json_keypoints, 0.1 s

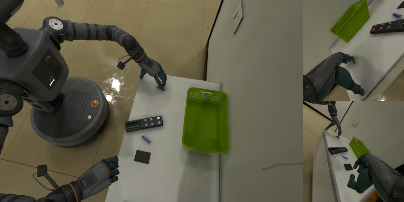R 450 -300 91, 22 26 -94, 60 72 34, 10, tips 18 29 106, 18 65 108, 6 43 74, -10 40 66, -21 39 60. L 504 129 20, 2 0 -100, -96 28 -2, 96, tips 15 12 123, 21 -106 124, 4 -106 126, -12 -107 121, -28 -105 102. Camera 614 -332 714, -11 45 -88, 98 20 -2
{"right": {"points": [424.0, -331.2, 203.9, 441.3, -311.4, 85.8, 459.4, -289.6, 96.0], "thumb": [18.1, 28.9, 106.4], "index": [18.0, 64.5, 108.4], "middle": [6.3, 43.4, 74.2], "ring": [-9.8, 40.5, 66.0], "little": [-21.1, 38.7, 59.9]}, "left": {"points": [501.2, 129.8, 139.8, 447.9, 145.6, 18.7, 559.2, 113.1, 21.0], "thumb": [14.9, 11.7, 123.1], "index": [20.9, -106.1, 124.1], "middle": [3.9, -106.0, 125.7], "ring": [-12.4, -106.6, 121.5], "little": [-28.4, -104.8, 102.0]}}

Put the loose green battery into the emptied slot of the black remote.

{"right": {"points": [424.2, -331.2, 203.8, 441.5, -311.5, 85.7, 459.7, -289.4, 96.0], "thumb": [18.0, 28.8, 106.4], "index": [18.0, 64.5, 108.3], "middle": [6.3, 43.4, 74.3], "ring": [-9.8, 40.1, 65.8], "little": [-20.8, 38.6, 60.0]}, "left": {"points": [500.7, 125.2, 138.5, 446.6, 141.3, 17.8, 557.9, 108.7, 19.3], "thumb": [14.9, 12.0, 123.5], "index": [20.9, -106.3, 123.7], "middle": [3.9, -105.5, 125.5], "ring": [-12.5, -106.6, 121.5], "little": [-28.4, -104.9, 102.3]}}
